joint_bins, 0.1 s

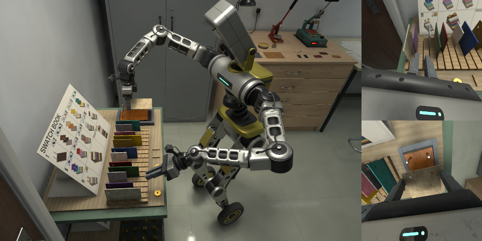R joints 116 40 -124 85 -68 76 -121, 508 -249 123, 0 0 -100, -39 -92 0, 89. L joints 90 59 -107 106 24 -28 54, 591 213 109, 83 -30 -47, -46 -85 -27, 14. Torso joints 394. Base. Camera 801 786 915, -39 -65 -65, -88 47 5

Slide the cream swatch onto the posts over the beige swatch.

128 129 128 128 128 127 128 174 136 123 117 114 159 138 116 32 128 128 128 128
